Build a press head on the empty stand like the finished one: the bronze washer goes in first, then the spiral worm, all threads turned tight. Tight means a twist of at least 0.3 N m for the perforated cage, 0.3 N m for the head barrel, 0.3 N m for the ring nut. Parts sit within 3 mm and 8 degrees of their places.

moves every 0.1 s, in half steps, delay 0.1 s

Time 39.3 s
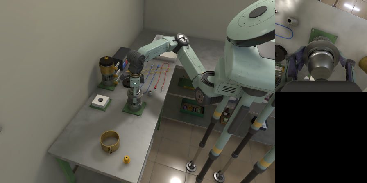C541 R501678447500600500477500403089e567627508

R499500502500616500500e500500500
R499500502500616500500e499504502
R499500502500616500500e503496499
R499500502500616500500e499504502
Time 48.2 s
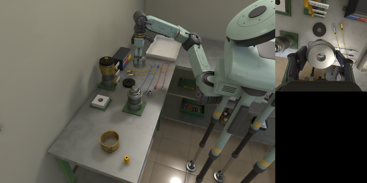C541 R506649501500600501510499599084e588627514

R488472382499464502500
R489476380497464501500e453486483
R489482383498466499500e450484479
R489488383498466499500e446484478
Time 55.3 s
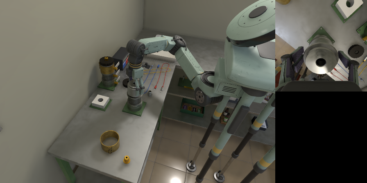C541 R501664447500600500455500589098e563629508

R500500500500500500460
R500500500500500500460
R500500500500500500490
R500500500500500500490
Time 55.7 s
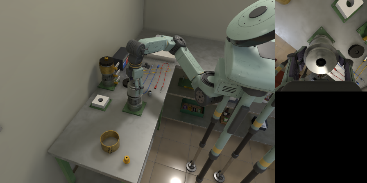C541 R501664447500600500455500589084e563629508

R500500500500500500490
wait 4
R500500500500528500500
R500500500500560500500e518468496
R500500500500588500500
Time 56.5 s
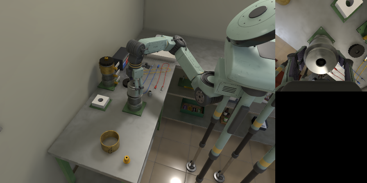C541 R501664447500600500461500592084e563629507

R500500500500608500500
R500500500500616500500e515474492
R500500500500616500500e500500500
R500500500500618500500e496508503
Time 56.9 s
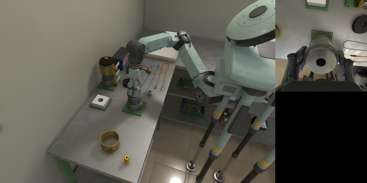C541 R501664447500600500532500595084e568620506

R500500500500620500500e500500500
R500500500500620500500e497504501
R500500500500620500500e501498498
R500500500500620500500e501496498
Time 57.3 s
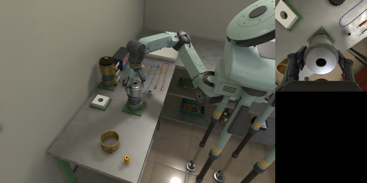C541 R501665447500600500596500529084e568621506

R500500500500618500500e498502499
R500500500500620500500e496504500
R500500500500620500500e498500499
R500500500500620500500e497504501
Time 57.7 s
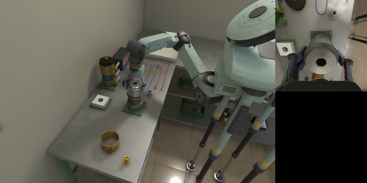C541 R501665447500600500585500447084e568621506

R500500500500620500500e501496498
R500500500500616500500e501496498
R500500500500616500500e497502501
R500500500500616500500e496506503
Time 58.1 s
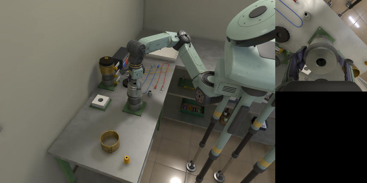C541 R501665447500600500525500403084e568621506

R500500500500620500500e500500500
R500500500500620500500e497504501
R499500502500620500500e503498499
R499500502500618500500e503496499
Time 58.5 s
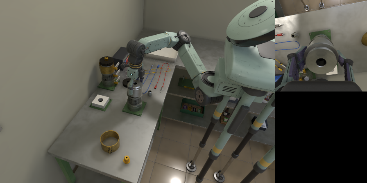C541 R501665447500600500435500424084e567621506

R499500502500616500500e499504502
R500500500500620500500e503496499
R500500500500616500500e503498499
R500500500500592500500
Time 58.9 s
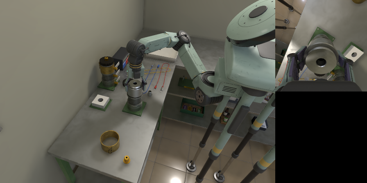C541 R501665447500600500400500499084e568620506

R500500500500566500500e509484496
R500500500500538500500
R499500502500518500511
hold
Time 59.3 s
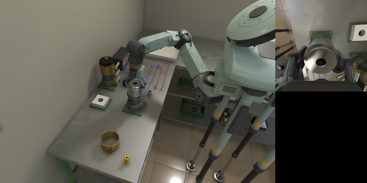C541 R501665447500600500408500540084e569618505

hold
hold
hold
hold
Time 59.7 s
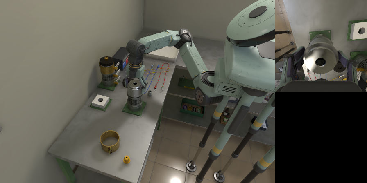C541 R501665447500600500409500541095e569618505

hold
R501500498500472500500
R501500498500442500500
R500500500500414500500
R500500500500396500500e470554514
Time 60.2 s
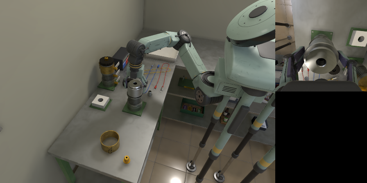C541 R501665447500600500401500515095e568620506

R500500500500388500500
R500500500500386500500e484528505
R500500500500384500500e495510502
R500500500500384500500e501496498
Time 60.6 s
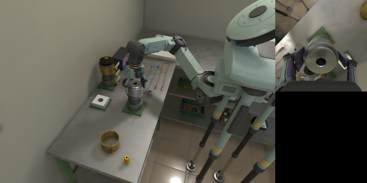C541 R501665447500600500427500432095e563629508

R500500500500384500500e503496499
R500500500500384500500e500502500
R500500500500384500500e500500500
R500500500500382500500e499504502
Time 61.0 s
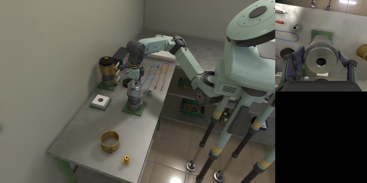C541 R501665447500600500502500400095e563629508

R500500500500386500500e502498501
R500500500500386500500e503496499
R500500500500386500500e500500500
R500500500500390500500e502498501
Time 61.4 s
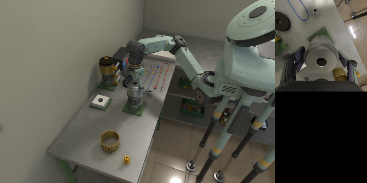C541 R501665447500600500574500433095e563629508

R500500500500400500500e499502502
R500500500500420500500
R500500500500450500500e495512502
R500500500500476500460e503496499
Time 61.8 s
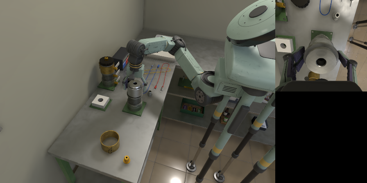C541 R501665447500600500598500482095e562630508

R500500500500492500460
R500500500500498500460
R500502500500500500460
R500500500500500500490
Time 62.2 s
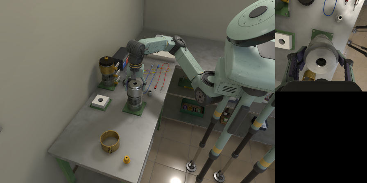C541 R501665447500600500599500488084e563630508

R500500500500500500490
R500500500500500500490
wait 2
R500500500500528500500
R500500500500560500500
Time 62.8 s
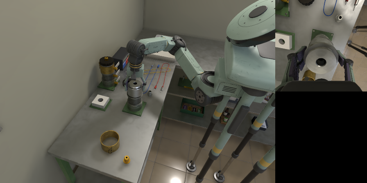C541 R501665447500600500599500487084e563629508

R500500500500588500500
R500500500500608500500
R500500500500618500500e518468491
R499500502500618500500e504492497
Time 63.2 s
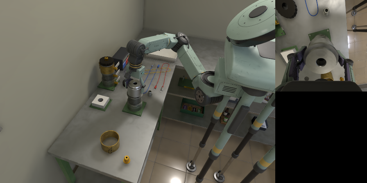C541 R501665447500600500570500428084e568621506

R499500502500618500500e500500500
R499500502500616500500e497504501
R499500502500616500500e498500499
R499500502500618500500e501496498
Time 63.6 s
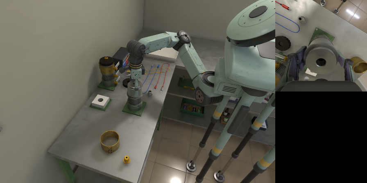C541 R501665447500600500503500400084e568621506

R499500502500618500500e498500499
R499500502500618500500e495508502
R499500502500620500500e497504501
R499500502500620500500e498502499
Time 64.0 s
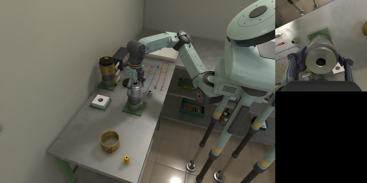C541 R501665447500600500420500440084e567621506

R499500502500616500500e501498498
R499500502500616500500e501496498
R501500503500594500500
R501500503500566500500
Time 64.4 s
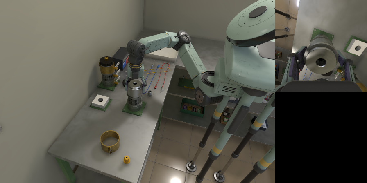C541 R501665447500600500402500518084e568620506

R501500503501538498500
R501500503501518498511
hold
R500500500
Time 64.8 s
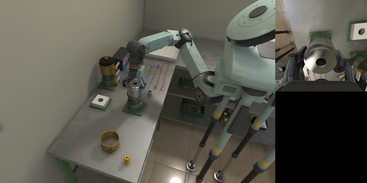C541 R501665447500600500409500542088e570617505

hold
hold
hold
R500500500500470500500e492520507
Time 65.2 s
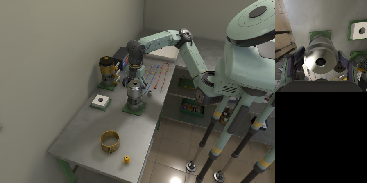C541 R501665447500600500409500541095e569617504

R500500500500438500500
R500500500500410500500
R500500500500392500500e470554514
R500500500500380500500
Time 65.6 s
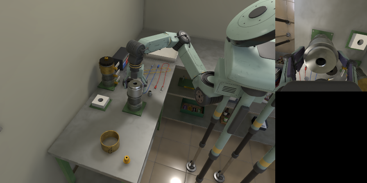C541 R501665447500600500400500495095e565626507

R500502500500376500500e483532507
R500500500500380500500e497504501
R500500500500380500500e500500500
R500500500500380500500e501496498
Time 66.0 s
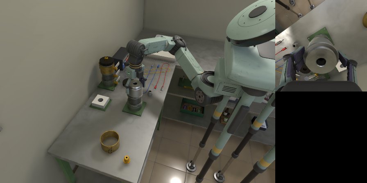C541 R501665447500600500440500420095e563630508

R500500500500378500500e500500500
R500500500500378500500e500498500
R500500500500380500500e502498501
R500500500500378500500e497506501
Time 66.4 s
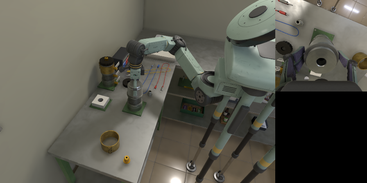C541 R501665447500600500521500402095e563629508

R500500500500378500500e500502500
R500500500500378500500e503496499
R500500500500380500500e503496499
R500500500500396500500e496510503
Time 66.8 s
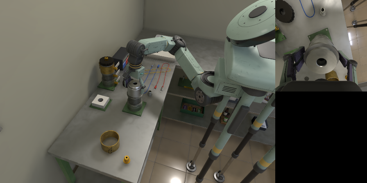C541 R501665447500600500583500444095e563630508

R500500500500422500500e503496499
R500500500500450500500
R500500500500476500460e504492500
R500500500500492500460
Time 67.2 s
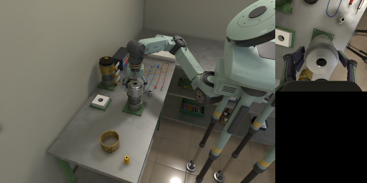C541 R501665447500600500600500500095e563629508

R500500500500498500460
R500500500500500500460
R500500500500500500460
R500500500500500500490
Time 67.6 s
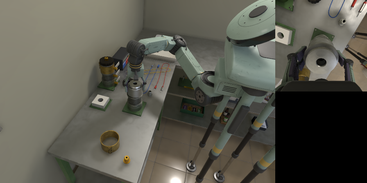C541 R501665447500600500600500504084e563629508

R500500500500500500490
R500500500500500500490
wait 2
R500500500500528500500
R500500500500560500500
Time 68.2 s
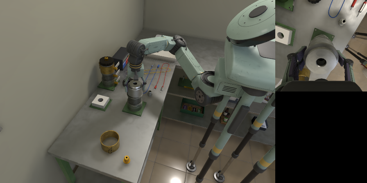C541 R501665447500600500600500497084e564628508

R500500500500590500500
R500500500500606500500e521460488
R500500500500618500500e513474491
R500500500500618500500e501498498
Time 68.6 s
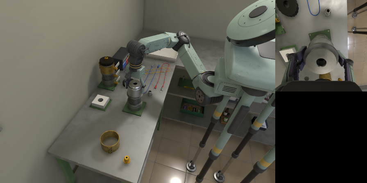C541 R501665447500600500580500439084e567622506

R498500499500616500500e495506502
R498500499500618500500e498500499
R497500501500620500500e500498500
R497500501500618500500e500498500
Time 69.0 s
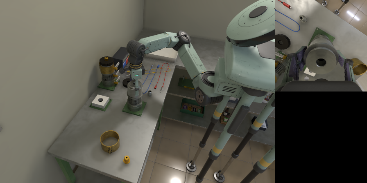C541 R501665447500600500496500400084e567621506

R497500501500618500500e500500500
R497500501502620501500e497506501
R499500502502618501500e503498499
R499500502500618500500e503496499
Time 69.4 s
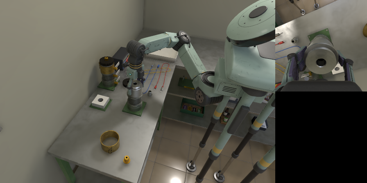C541 R501665447500600500422500437084e568621506

R499500502500618500500e497502501
R499500502500614500500e501496498
R499500502500600500500
R501500503500576500500e509486496
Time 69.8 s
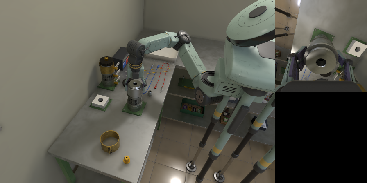C541 R501665447500600500401500511084e569619505

R500500504501554498500e496506503
R501500503501538498500
R501500503500524500500
R501500503502516501500
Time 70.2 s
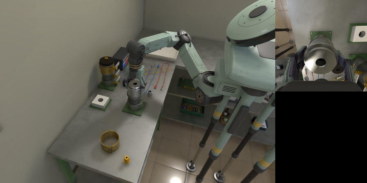C541 R501665447500600500408500538084e569619505

hold
hold
R500500500500504500520
hold
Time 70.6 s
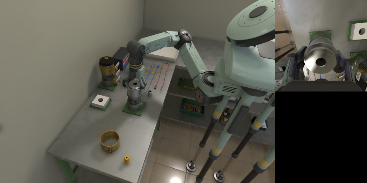C541 R501665447500600500409500541084e569619505

R500498500
hold
hold
hold
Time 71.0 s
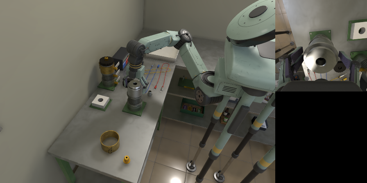C541 R501665447500600500409500542104e569619505

hold
hold
R500482500e498500499
R500464500
R500450500
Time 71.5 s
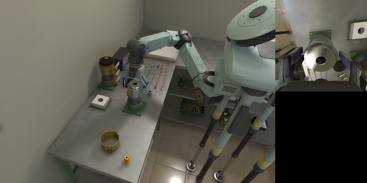C541 R501663447500600500409500542104e569618505

R501450498
R501462498
R500478500
R500488500
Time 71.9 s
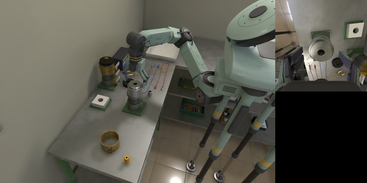C541 R501654447500600500409500542104e569614503

hold
R500498500
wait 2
B496500500
B484500500
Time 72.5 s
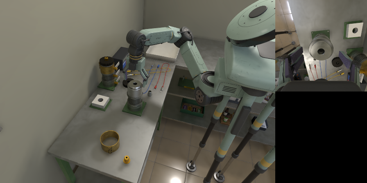C541 R501653447500600500409500542104e569614502

B468500499
B453500499
B445500499
B446500500
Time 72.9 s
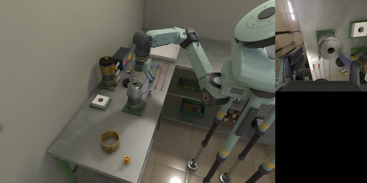C541 R514653443500600500409500542104e585614497

B453500500
B466500500
B483499499
hold
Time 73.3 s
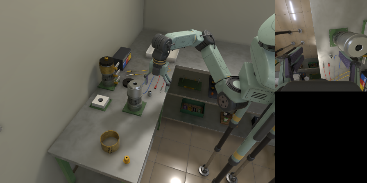C541 R531652437500600500409500542104e599614492

hold
hold
hold
hold
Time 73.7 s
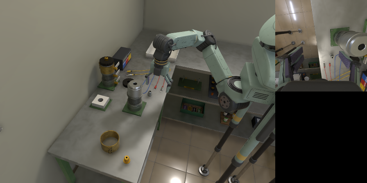C541 R531653438500600500409500542104e599614493

hold
R495490493500484500509
R489480481500464500500
R473484460500438500500
